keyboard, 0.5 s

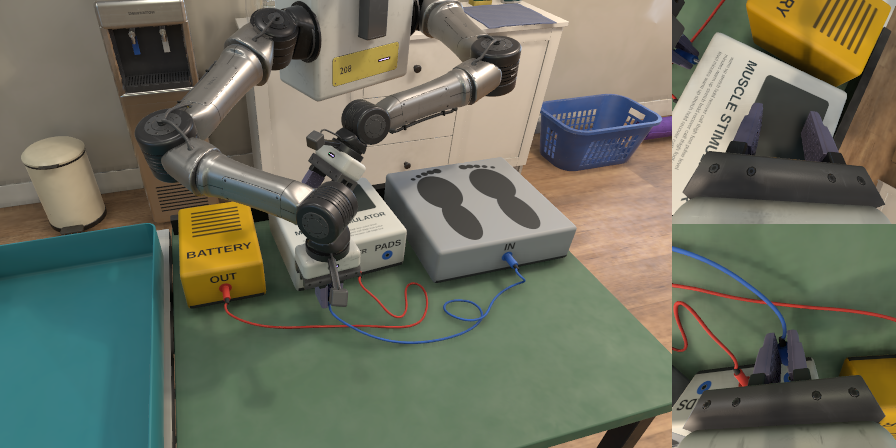R -12 611 595, 0 100 0, -94 0 -35, 12. L -38 545 788, -55 74 -39, -58 0 81, 50. Base. Camera 657, 0 61 79, 100 0 0

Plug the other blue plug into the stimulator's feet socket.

R> a7 w19 x12
